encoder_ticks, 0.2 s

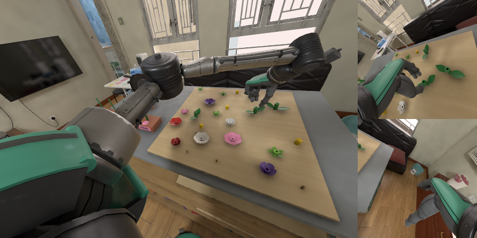R joints 123 73 -66 108 87 -98 34, 482 -323 1134, 0 0 -100, 100 0 0, 96, tips 15 -12 123, 21 106 124, 4 106 125, -13 107 122, -28 104 102. L joints 113 26 -96 79 61 -99 103, 650 157 922, 2 3 -100, -61 -79 -3, 26, tips 15 -27 124, 24 -67 125, 7 -68 125, -10 -41 66, -21 -39 59. Torso joints 163. Base. Head 45 30. Camera 166 64 1215, 48 61 -62, 69 -71 -16
3444,2880,1298,3277,3042,929,2430,96,15,-12,123,21,106,124,4,106,125,-13,107,122,-28,104,102,3328,2341,952,2948,2738,922,3215,26,15,-27,124,24,-67,125,7,-68,125,-10,-41,66,-21,-39,59,163,0,0,2048,2559,2386

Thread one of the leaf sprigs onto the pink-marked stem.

3444,2881,1298,3277,3042,929,2430,96,15,-12,123,21,106,124,4,106,125,-13,107,122,-28,104,102,3327,2339,949,2945,2732,922,3219,26,15,-27,124,24,-68,125,7,-67,125,-10,-41,66,-21,-39,59,163,0,0,2048,2559,2386
